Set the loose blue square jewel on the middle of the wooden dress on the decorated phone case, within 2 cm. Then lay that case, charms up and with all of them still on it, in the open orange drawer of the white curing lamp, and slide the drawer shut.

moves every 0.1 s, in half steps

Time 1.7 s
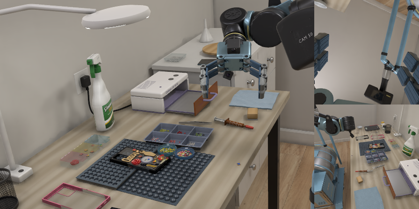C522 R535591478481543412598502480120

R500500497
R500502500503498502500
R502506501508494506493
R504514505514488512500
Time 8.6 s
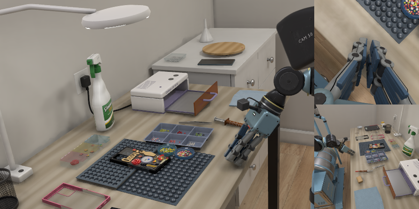C522 R538646500441580495492500600008

R467448506502508501500
R439448513502518501500
R410464520500528503500
R395482524500536503500
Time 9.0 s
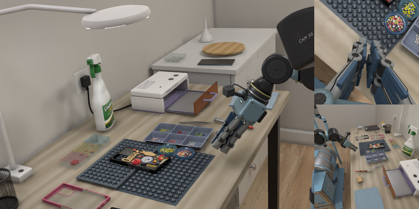C522 R527637502440580502503500600008

R387492525501540506500
R387492525501540506500
R385494527501540506500
R387494528502538504500
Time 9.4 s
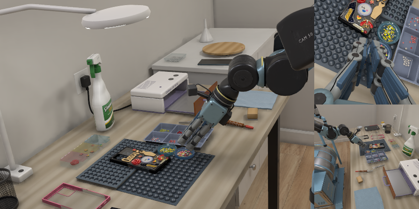C522 R504635508441579519530500595008

R393494527502538504500
R401494523502534504500
R424496517502526504500
R450498511500518503500
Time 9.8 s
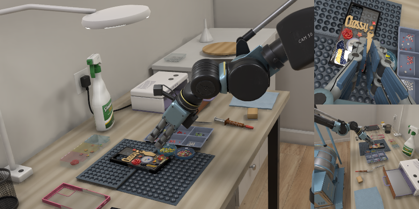C522 R484634513445577533552500586008

R477498505
hold
hold
hold
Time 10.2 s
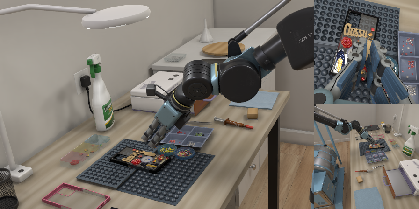C522 R481634514446577535555500584008

hold
R486508510
R474518523500502500500
R465526532
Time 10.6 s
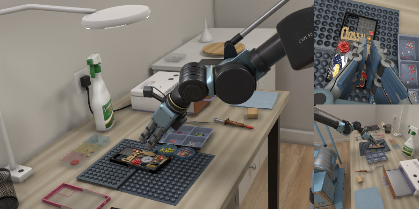C522 R478636517446577535556501583008

R468528529501502498500
R477526518
R491522506
hold
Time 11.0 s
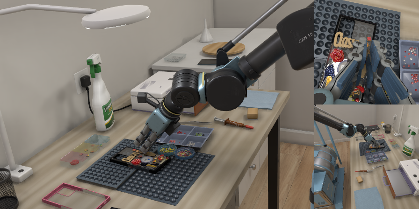C522 R475642520447577536556500583008

hold
hold
R498500499500500500509
hold
hold
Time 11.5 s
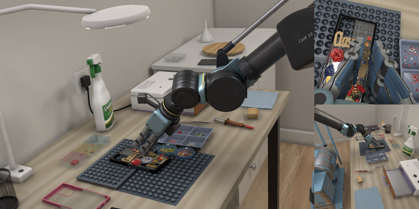C522 R475642520447577536556500583017

hold
R500492497500500500507
R500478497
R497472493500500500522
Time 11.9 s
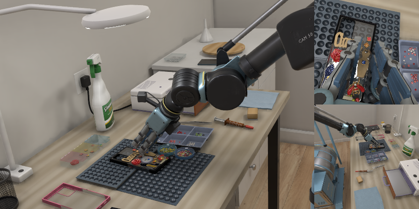C522 R475640520447577536556500583024

R495478487
R493486478500500500537
R493494475
R493498475500500500535
